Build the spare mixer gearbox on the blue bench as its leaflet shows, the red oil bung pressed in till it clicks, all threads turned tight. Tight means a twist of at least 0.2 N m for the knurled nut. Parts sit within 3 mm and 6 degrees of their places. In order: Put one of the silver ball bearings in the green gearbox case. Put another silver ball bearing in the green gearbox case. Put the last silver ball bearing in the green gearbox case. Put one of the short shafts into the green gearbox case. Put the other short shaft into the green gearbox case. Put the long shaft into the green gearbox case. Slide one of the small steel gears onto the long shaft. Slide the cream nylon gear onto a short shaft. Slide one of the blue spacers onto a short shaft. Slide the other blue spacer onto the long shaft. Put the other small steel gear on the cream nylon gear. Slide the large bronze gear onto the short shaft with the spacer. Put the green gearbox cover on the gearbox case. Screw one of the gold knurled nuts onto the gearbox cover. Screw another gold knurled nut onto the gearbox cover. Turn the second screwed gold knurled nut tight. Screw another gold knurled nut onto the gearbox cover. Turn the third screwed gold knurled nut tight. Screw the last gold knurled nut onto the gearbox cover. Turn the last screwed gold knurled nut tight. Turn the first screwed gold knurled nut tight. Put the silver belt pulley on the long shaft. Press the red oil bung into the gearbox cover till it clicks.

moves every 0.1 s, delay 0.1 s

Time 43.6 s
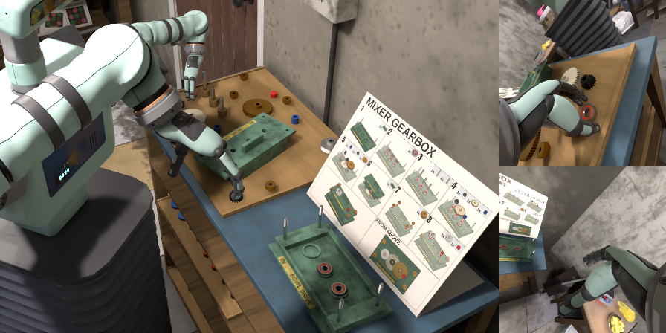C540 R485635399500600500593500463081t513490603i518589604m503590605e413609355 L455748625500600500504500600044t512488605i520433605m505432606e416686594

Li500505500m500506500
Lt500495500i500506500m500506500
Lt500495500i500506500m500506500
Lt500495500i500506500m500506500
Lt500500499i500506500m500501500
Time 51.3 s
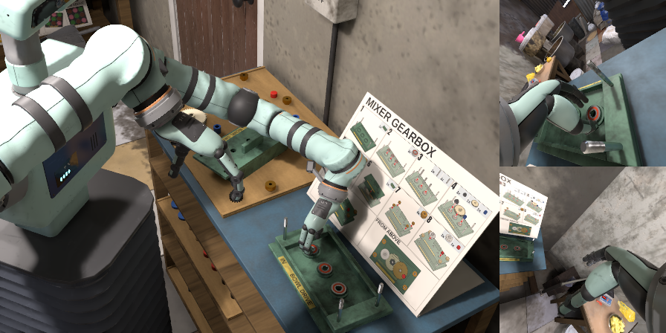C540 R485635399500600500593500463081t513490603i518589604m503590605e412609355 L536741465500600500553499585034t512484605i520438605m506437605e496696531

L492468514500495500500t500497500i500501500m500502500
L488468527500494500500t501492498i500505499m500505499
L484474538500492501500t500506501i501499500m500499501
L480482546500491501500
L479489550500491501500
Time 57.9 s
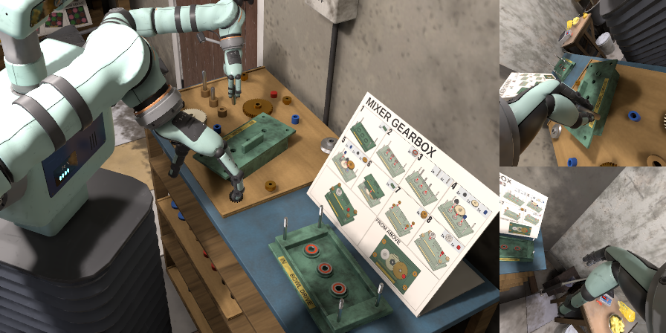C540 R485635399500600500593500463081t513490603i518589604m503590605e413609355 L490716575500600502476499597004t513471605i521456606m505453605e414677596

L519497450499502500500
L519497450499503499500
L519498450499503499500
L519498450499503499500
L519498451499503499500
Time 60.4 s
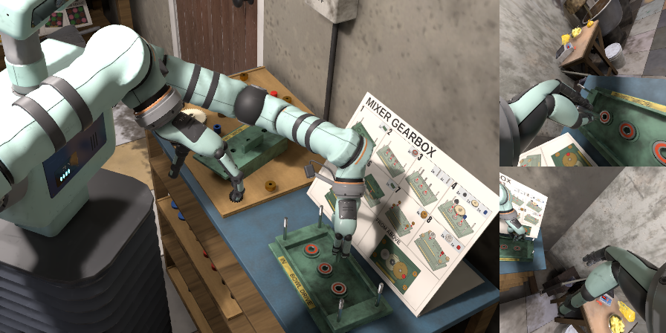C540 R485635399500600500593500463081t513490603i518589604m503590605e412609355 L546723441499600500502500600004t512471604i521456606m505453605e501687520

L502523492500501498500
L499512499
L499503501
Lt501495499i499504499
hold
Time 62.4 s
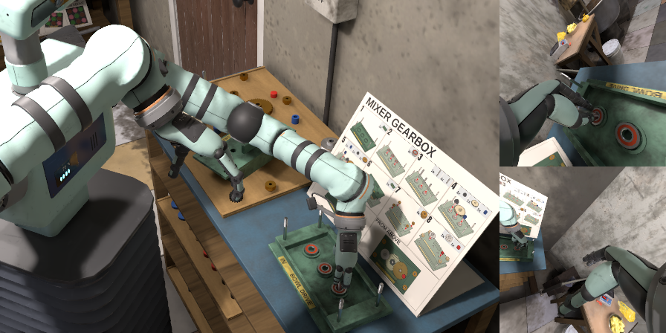C540 R485635399500600500593500463081t513490603i518589604m503590605e412609355 L548739438500600501503499600004t512472605i521457606m505454605e498692510

hold
hold
hold
L498498502
hold
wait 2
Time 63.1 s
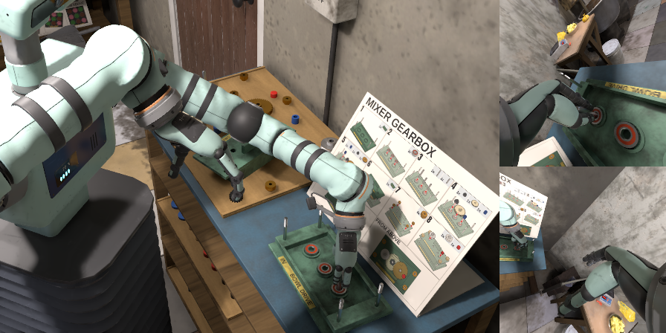C540 R485635399500600500593500463081t513490603i518589604m503590605e412609355 L547739438500600501503499600004t512472605i521457606m505454605e498692511

Lt501497499i499502499m500501499
Lt500500499i500499500m500501500
L499497501t500501500m500499500
L499496501t500501500i500497501m500498500
L499488501t500501500i501495501m500497500
L498478501t500502500i501492502m500497500
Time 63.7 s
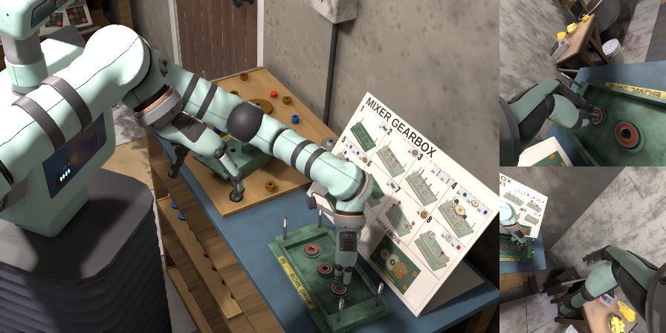C540 R485635399500600500593500463081t513490603i518589604m503590605e412609355 L547739438500600501503499600007t512474605i520458606m505453605e498692511

L496471505500499500500t501507500i500488500m500492500
L494470513500498500500t501510500i500484500m500489500
L488477528500496500500t501507500i499486499
L482485543500494500500t500502500i500492499
L478492550499493501500i500498499
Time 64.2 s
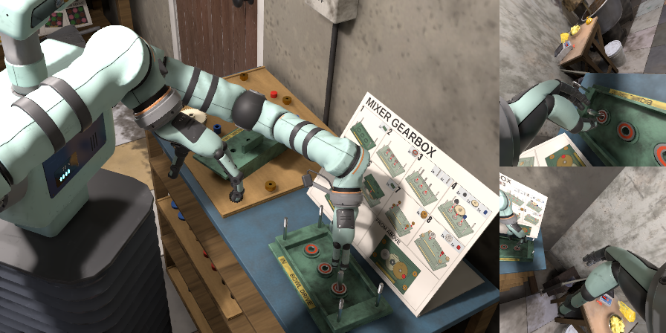C540 R485635398500600500593500463081t513490603i518589604m503590605e412609355 L545726444501600501500499600029t513483605i520441606m505442605e500690522

L477495552499493501500
L477497552500493501500
L478499552501493501500
L478499551501493502500
L477499551500493502500
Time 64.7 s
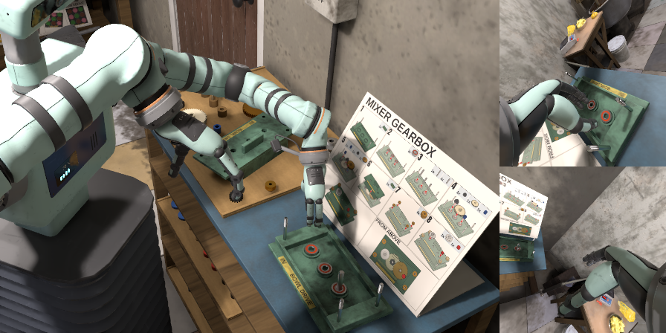C540 R485635399500600500593500463081t513490603i518589604m503590605e412609355 L533724472502600500486500599030t513482605i520440605m505440605e490691554

L477500551500493501500
L478499552500493501500
L478499552500493501500e462482542
L477499551501493501500e459480538
L477499551501493501500
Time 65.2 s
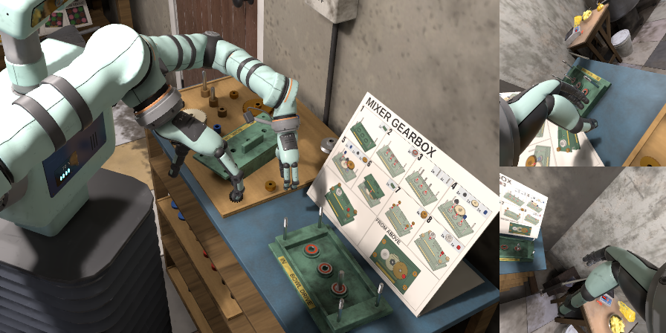C540 R485635399500600500593500463081t513490603i518589604m503590605e413609355 L520724500501600500472501596030t513482605i520440605m505440605e471683581

L478499551501493500500
L478500551500493500500e452482524
L478499551500493501500e448493519
L478499551501493501500
L478499552501493500500
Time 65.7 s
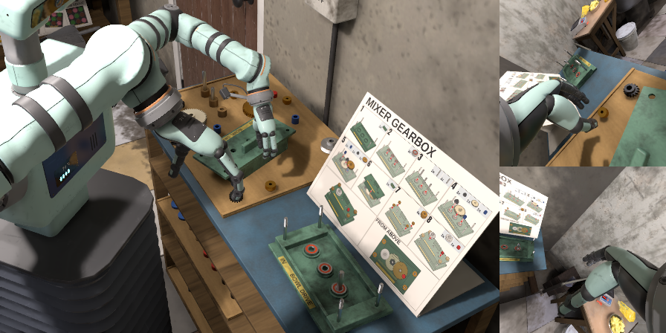C540 R485635399500600500593500463081t513490603i518589604m503590605e413609355 L508724528500600499460501591030t513482605i520440605m505440605e444674596

L478499552501492500500
L478499552502492500500
L477499552502493501500
L477499552501493501500
L478499552501492500500e462508492
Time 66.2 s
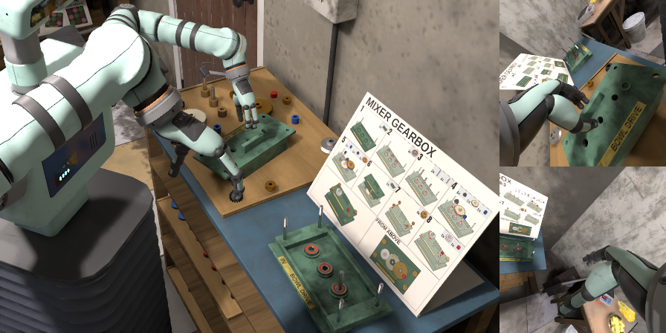C540 R485635399500600500593500463081t513490603i518589604m503590605e413609355 L496724556500600500448500585030t513482605i520439605m505440605e416674597

L478499553501492500500e467512490
L477499552501492500500e474513489
L477499552501492500500e478513489
L477499552500493500500e484513490
L477500552500493501500e489511492
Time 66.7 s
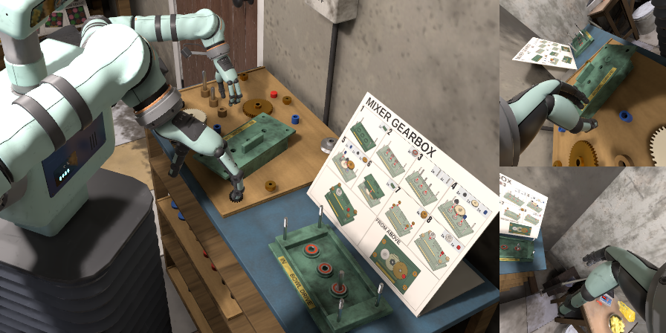C540 R485635399500600500593500463081t513490603i518589604m503590605e413609355 L484724584501600500436501577030t513482605i520439605m505440605e399681592

L478502550501492501500e493506495
L479504547501493500500
L483507537501494500500
L488509526501496501500
L493505514
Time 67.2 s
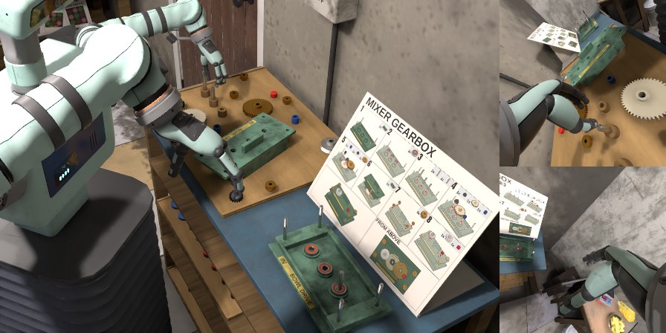C540 R485635399500600500593500463081t513490603i518589604m503590605e413609355 L473726609501600499427501568030t513482605i520439605m505440605e396684589

L497500504501499500500
hold
hold
L499499499
hold
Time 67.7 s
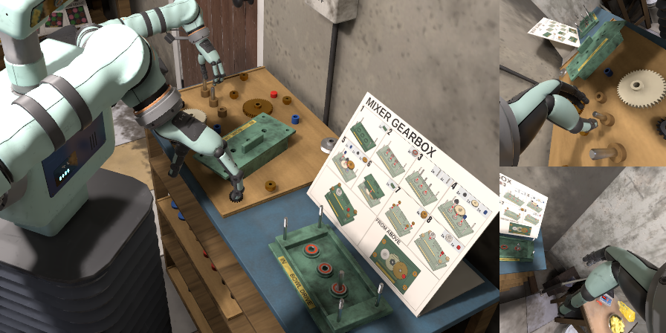C540 R485635399500600500593500463081t513490603i518589604m503590605e413609355 L471728613500600500426500567030t513482605i520439605m505440605e397684589

L500499499
L500499498
hold
L499498499
hold
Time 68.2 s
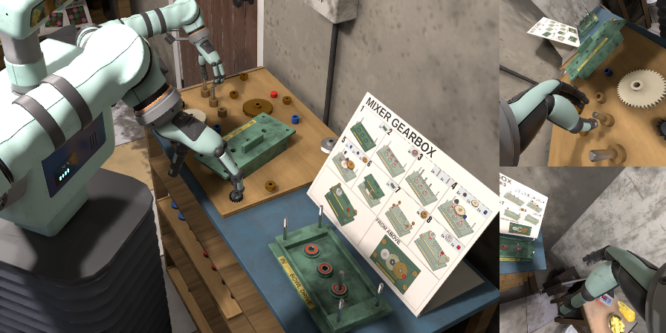C540 R485635399500600500593500463081t513490603i518589604m503590605e413609355 L471728612500600500426500567030t513482605i520439605m505440605e397684589

hold
L501510499
L502522500
L501524500
L500521499
L499514499
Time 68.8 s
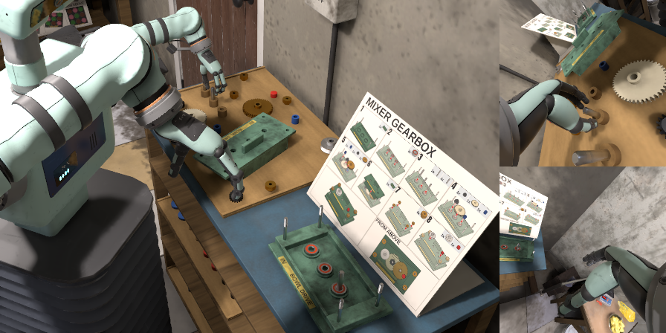C540 R485635399500600500593500463081t513490603i518589604m503590605e413609355 L472738613500600500426500567030t513482605i520439605m505440605e399689588

L499506499
L499501499
L499499499
hold
hold
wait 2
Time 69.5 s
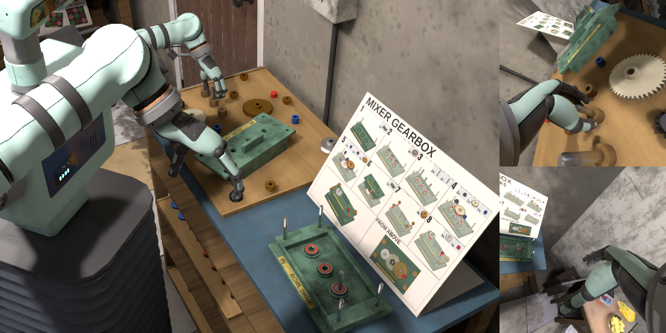C540 R485635399500600500593500463081t513490603i518589604m503590605e413609355 L472741613500600500426500567030t513482605i520439605m505440605e399692587

hold
L499497499
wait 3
Lt500493500i500505500m501505500
hold
Lt500494500i500506500m500505500
Lt500495500i500506500m500505500
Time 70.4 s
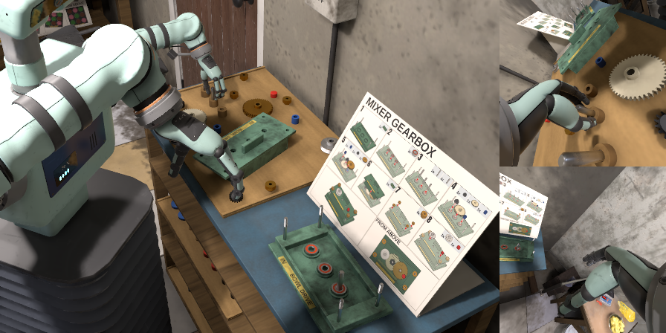C540 R485635399500600500593500463081t513490603i518589604m503590605e413609355 L472741613500600500426500567022t513478605i520443605m506443605e399692587

Lt500495500i500506500m500505500
Lt500494500i500506500m500505500
Lt500494500i500506500m500505500
Lt500494500i500506500m500505500
Lt500499500i500501500m500506500
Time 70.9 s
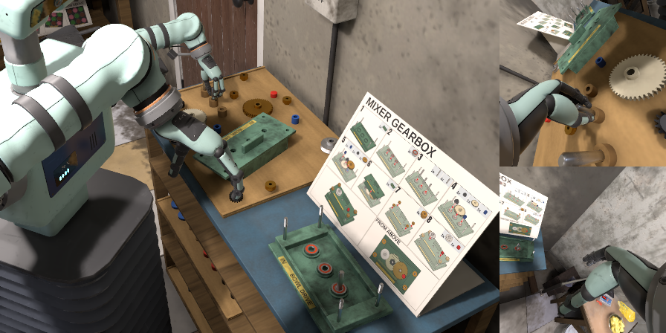C540 R485635399500600500593500463081t513490603i518589604m503590605e413609355 L472741613500600500426500567007t513471605i520451606m505450605e399692587

Lt500494498i499503499m500502499
Lt501491497i499503498
Lt501492497
L499494499t500494498i499502499
L499486499i499503499
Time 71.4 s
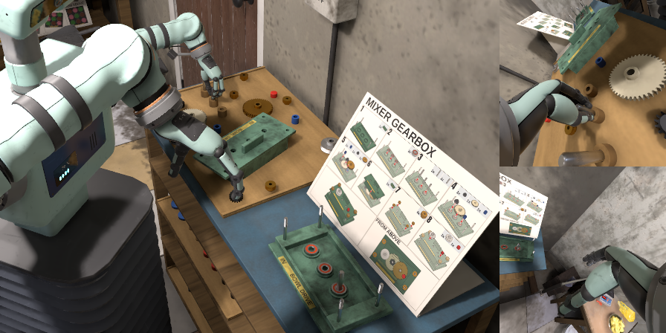C540 R485635399500600500593500463081t513490603i518589604m503590605e413609355 L472741613500600500426500567005t513469605i521452606m506451606e399692587

L500480498
L501477495500501500500
L504476487500503500500
L509479475500505500500m499503498
L515482464500507500500t501494498i499504499
